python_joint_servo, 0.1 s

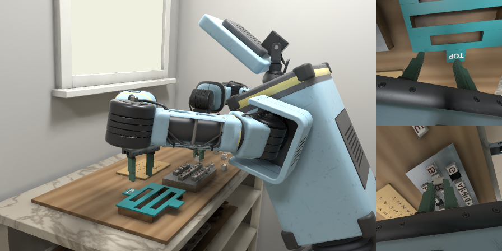R joints 123 18 -88 116 94 -92 22, 378 -17 94, 0 -1 -100, -97 22 -1, 17. L joints 132 56 -102 120 96 -85 49, 439 251 85, 0 -1 -100, 24 97 -1, 57. Torso joints 380. Base. Camera -176 1075 471, 47 -85 -21, -87 -49 5
right.servo_j([2.139, 0.306, -1.533, 2.026, 1.647, -1.603, 0.376])
right.gripper.move(0.017)
left.servo_j([2.311, 0.983, -1.782, 2.099, 1.684, -1.484, 0.857])
left.gripper.move(0.057)
torso.move(0.380)
base.move(0.000, 0.000, 0.000)

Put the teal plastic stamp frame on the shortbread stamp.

right.servo_j([2.123, 0.258, -1.528, 2.081, 1.635, -1.596, 0.243])
right.gripper.move(0.012)
left.servo_j([2.326, 1.041, -1.834, 2.074, 1.666, -1.468, 1.025])
torso.move(0.379)
